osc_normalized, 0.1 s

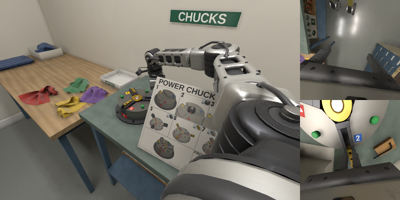R 422 -567 956, -10 -7 -99, 52 -86 0, 14. L 357 188 1307, 0 0 -100, 0 100 0, 110. Base. Head -53 36. Camera 93 -70 1358, 49 -65 -58, -79 -61 0

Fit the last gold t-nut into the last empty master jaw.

[0.015, 0.007, 0.000, 0.000, 0.000, 0.000, 1.00, 0.000, 0.000, 0.000, 0.000, 0.000, 0.000, -1.00, 0.000, 0.000, 0.000, 0.000, 0.000]
